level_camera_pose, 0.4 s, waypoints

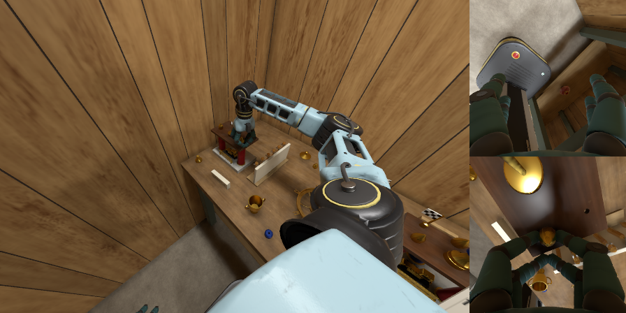R 37 444 529, 0 100 0, 95 0 32, 17, tips 18 -17 130, 19 17 131, -19 6 127, -19 -6 127. L -254 665 -57, 21 92 33, 4 -34 94, 112, tips 19 66 131, 19 -66 131, -19 -66 131, -19 66 131. Base. Head -42 45. Camera 1375, 0 71 71, 100 0 0
R509611382500600500595500532017t500500500i500500500m500500500r500500500 L437666236521592533504466594112t500500500i500500500m500500500r500500500 B500500500 E500500

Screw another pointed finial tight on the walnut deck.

R505611383500600500575500434003t500513495i500478490m500490495r500509495
